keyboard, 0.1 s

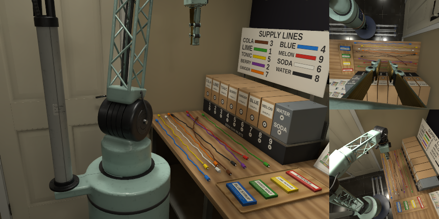R 152 82 1353, 5 100 2, -21 -1 98, 27. Base. Camera 638, 1 32 95, 100 -2 0

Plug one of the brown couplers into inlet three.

> f11
